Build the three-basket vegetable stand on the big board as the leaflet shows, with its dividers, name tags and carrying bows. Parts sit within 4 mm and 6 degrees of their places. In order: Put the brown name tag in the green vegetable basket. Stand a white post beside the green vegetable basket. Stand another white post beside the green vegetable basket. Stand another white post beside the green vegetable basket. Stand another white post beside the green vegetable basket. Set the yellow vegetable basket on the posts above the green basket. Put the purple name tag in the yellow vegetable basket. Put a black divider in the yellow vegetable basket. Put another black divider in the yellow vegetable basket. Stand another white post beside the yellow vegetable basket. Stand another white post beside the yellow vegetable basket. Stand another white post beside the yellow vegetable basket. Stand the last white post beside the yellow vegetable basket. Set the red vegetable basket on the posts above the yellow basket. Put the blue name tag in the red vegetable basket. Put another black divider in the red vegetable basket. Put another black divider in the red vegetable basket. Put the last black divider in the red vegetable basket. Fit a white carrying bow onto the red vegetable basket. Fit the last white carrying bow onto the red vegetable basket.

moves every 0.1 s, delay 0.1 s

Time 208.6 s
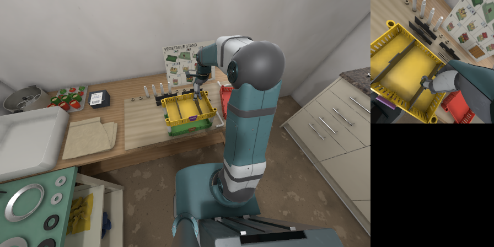C558 R520633376512581443483559579000t542553614i521542564m505541612e535537304 E496558

R500491500
hold
R500500500
hold
R500498501t491486507i499495511m500518510
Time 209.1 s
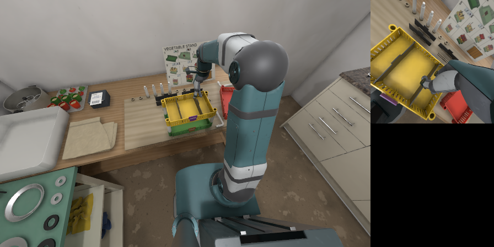C558 R520631376512581442483559579000t542553614i521542564m505541612e535537303 E496558

R496491506501500500500t476470510i500501540m501526512
R489486514504499501500t478474509i502525558m501523510
R480489525507497501500t485482504i501531544m501517505
R473496534509496502500t493492501i501526519m501509502
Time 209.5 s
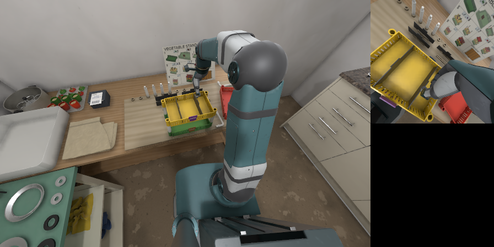C558 R517627381512583446482555581017t520527624i520551616m506566624e534538305 E496558

R468503540511496502500i503514505
R468508541512496503500i502508502
R468511540512496503500t499499500
R468513540512497503500
